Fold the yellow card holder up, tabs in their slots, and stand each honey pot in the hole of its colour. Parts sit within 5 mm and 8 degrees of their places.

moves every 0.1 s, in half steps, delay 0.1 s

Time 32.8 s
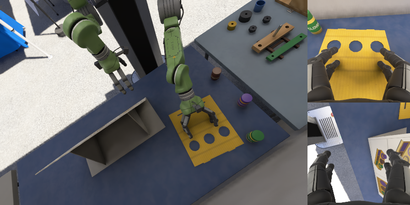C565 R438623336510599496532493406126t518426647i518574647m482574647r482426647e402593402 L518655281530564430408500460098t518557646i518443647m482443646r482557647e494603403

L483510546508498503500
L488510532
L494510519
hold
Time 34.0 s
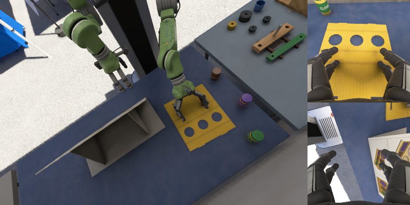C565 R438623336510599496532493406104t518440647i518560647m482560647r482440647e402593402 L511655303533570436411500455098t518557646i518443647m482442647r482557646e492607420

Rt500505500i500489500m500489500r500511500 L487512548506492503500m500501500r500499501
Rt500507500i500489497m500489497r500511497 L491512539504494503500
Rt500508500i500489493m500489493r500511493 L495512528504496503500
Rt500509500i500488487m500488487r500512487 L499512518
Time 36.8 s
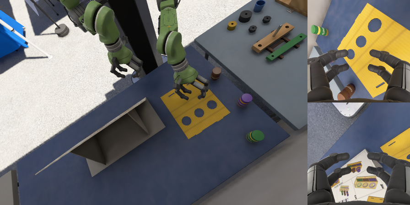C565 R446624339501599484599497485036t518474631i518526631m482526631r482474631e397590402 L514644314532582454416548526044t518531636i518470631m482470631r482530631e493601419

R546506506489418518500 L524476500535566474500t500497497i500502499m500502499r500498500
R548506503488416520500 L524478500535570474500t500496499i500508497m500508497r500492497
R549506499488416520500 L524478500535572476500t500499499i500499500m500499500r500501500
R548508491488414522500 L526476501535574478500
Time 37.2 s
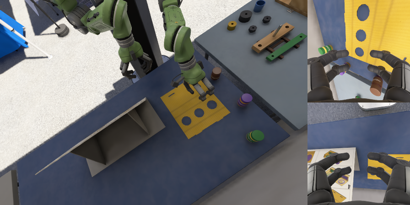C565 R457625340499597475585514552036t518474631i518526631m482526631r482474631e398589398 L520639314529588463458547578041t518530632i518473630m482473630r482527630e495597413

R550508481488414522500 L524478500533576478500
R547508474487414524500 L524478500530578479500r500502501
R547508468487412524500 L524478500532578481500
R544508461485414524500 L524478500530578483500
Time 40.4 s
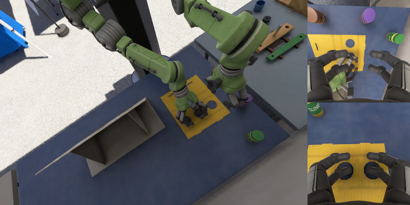C565 R513659291532577445414500449029t518477631i518523631m482523631r482478631e432597372 L537625304505599491550489414044t518530631i518470630m482470630r482530631e511579382

R498506502t500503497i500493496m500493496r500507496
Rt500500498i500498497m500497497r500504497
Ri500497499m500496499r500504499
Rt500502500i500498500r500505499
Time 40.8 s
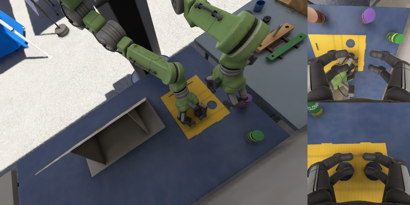C565 R514659291532577445414500449018t518482629i518516628m482518629r482482629e433597372 L537625304505599491550489414044t518530631i518470630m482470630r482530631e511579382

Ri500498500m500495499r500506499
Rt500502500i500497499m500494498r500507498
R498502502498500500500t500502499i500497499m500493497
R497494504494500497500t500502499i500497499m500492497r500508497
R495484505491500494500t500502499i500497498m500491496r500509496
R495470507483500491500i500497499m500490496r500510496 L498498502
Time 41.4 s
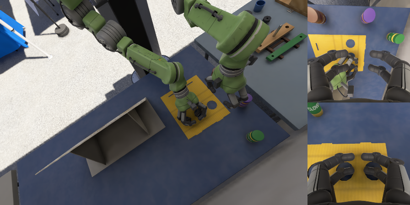C565 R513659291533576444414500449012t518485628i518513627m482518629r482482629e432597372 L537625304505599491550489414044t518530631i518470630m482470630r482530631e511579382

R494460513478500488500t500502499i500497499m500490495r500511495
R490454521476500485500i500497499m500489494
R487452524474500485500t500502499m500488494r500512494
R485452526472500485500i500498498m500487493r500513493
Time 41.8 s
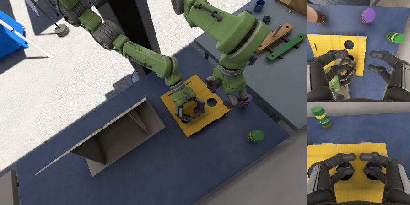C565 R512651293539564434414500449006t518487627i518509626m482518630r482482630e425600379 L537625304505599491550489414044t518530631i518470630m482470630r482530631e511579382

R485452528471500482500i500498499m500486493r500514493
R485458528472500485500t500501500i500498499
R487462526476500487500
R490470521480502488500
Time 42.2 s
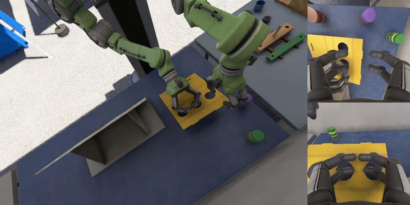C565 R509641298545544423414500449003t518488627i518507624m482518630r482482630e415604387 L537625304505599491550489414044t518530631i518470630m482470630r482530631e511579382

R493478515485500491500
R494488509491500494500i500501501m500487493r500513493
R497496504m500487494
Rt500499500i500502501m500488494r500512494
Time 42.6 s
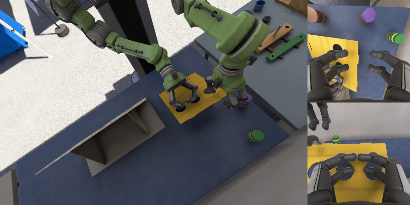C565 R507636301548533418414500450001t518489627i518506624m482518630r482482630e410606390 L537625304505599491550489414044t518530631i518470630m482470630r482530631e511579382

hold
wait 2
Ri500499500m500487494
R497498504t500501500i500499499m500487493r500513493
Ri500498499m500486493r500514493
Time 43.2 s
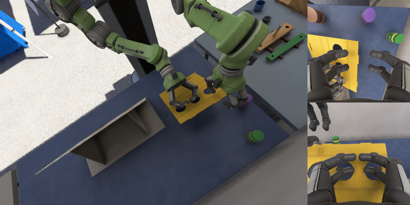C565 R508635301548532418414500450004t518488627i518508625m482518630r482482630e410606389 L537625304505599491550489414044t518530631i518470630m482470630r482530631e511579382

Ri500499499
Rm500487493r500513493
hold
Rt500499500i500501501m500488494 L498512502506502503500
Rr500512494 L496538499515504509500
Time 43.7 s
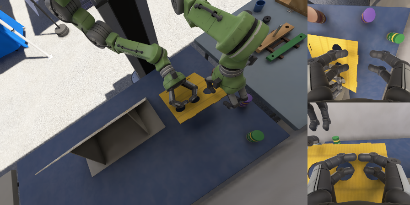C565 R507635302548532418414500450002t518489627i518506624m482518630r482482630e410606390 L537625304505599491550489414044t518530631i518470630m482470630r482530631e511579382

L495554503524502513500
L492548513528502515500
L488532520520500512500t500495500i500505500m500505500r500495500
L485518528506500503500
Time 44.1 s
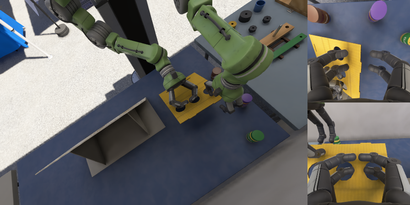C565 R507635302548532418413500450003t518488627i518507625m482518630r482482630e410606390 L536635305496600507549508413044t518530631i518470630m482470630r482530631e514574375

Rm500487494 L485508528494500497500t500495500i500505500r500495500
R499496504500500500500t500501500i500500499m500487493r500513493 L490502521489500494500t500497500i500505500m500505500r500495500
R500502500504500503500 L497502506487500494500i500505500m500505500r500495500
R503512492509500506500 L506510491487500494500t500498500
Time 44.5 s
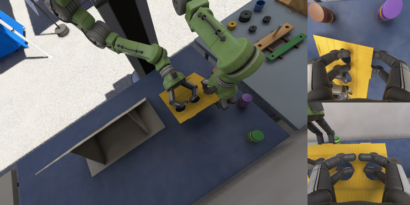C565 R507635302548532418414500450003t518488627i518507625m482518630r482482630e410606390 L533638310497600506549507413033t518524631i518476630m482475630r482524630e512579380

R509522485515500509500 L511520482489500494500t500498500i500503500m500503500r500497500
R509532483520500512500 L512532480493500495500t500497500
R509538483522500512500i500500501 L509538483494500497500t500496500i500503500m500502500r500497500
R509542485524500515500t500499500 L509542485492500497500t500498499i500504499m500504499r500495498
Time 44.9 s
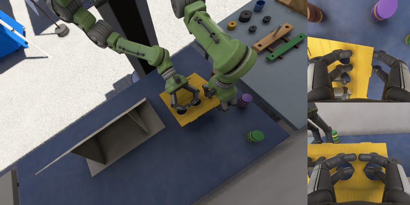C565 R509639299546541421414500450002t518489627i518507624m482518630r482482630e414604387 L535641307501600499549499413027t518523631i518479630m482479630r482521631e511583381

R508542487526500515500m500488494 L508544489489500494500t500491495i500515493m500514494r500485492
R506540489526500515500r500512493 L506544491487500494500t500485491i500523487m500523488r500476485
R503538492524500513500 L503542494487500494500t500483490i500523487m500523487r500474483
R503536494520500512500r500513493 L503540496487500494500t500488493i500515493m500516493r500479487
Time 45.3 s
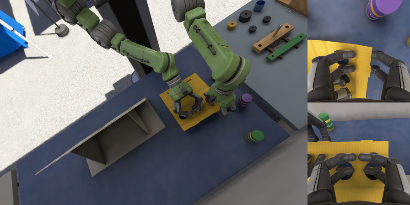C565 R511650296539561432413500450003t518488627i518507625m482518630r482482630e422601381 L537653303504600493549492413013t518517629i518488626m482488626r482516630e511587382

R500534498518498511500 L502536498483500491500t500491495i500509498m500510498r500484490
R500530498515498509500t500501499i500499499m500487493 L500530500474498485500t500492496i500501505m500505503r500487493
R498526500511500506500t500501500 L495524503471500482500t500493497i500499508m500501507r500487494
R496516501r500514493 L493516507472500485500t500494497i500495508m500497507r500492495
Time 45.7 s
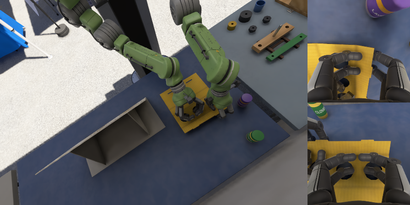C565 R512657295535573441414500449003t518488626i518507625m482518629r482482630e428598376 L538660302511598481548478415000t518514630i518499620m482497620r482512631e509595388

L492510511478500488500i500497507m500499506r500490494
L492508513482500489500t500495496i500495507m500496506r500491494
R498506502r500513493 L491508515485500491500t500497497i500497503m500497503r500495496
Ri500501501m500487494 L491510515t500499499i500499500m500498500r500499499
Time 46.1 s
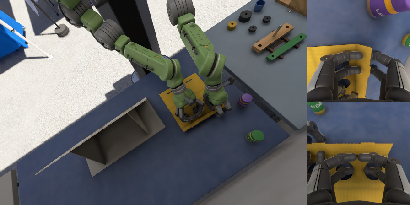C565 R511659295534575443414500450002t518489627i518506624m482518629r482482630e429598375 L538661303518592466545462419000t518514633i518500622m482499622r482513634e505603398

Rr500513494 L492506509504500501500t500499499
Rt500499500 L496496501521500510500t500499499
Ri500502501m500489495r500511495 L501488494532500516500t500494496i500495510m500495510r500493495
R500502498t500493503i500509503m500496498r500503498 L504488489532500516500
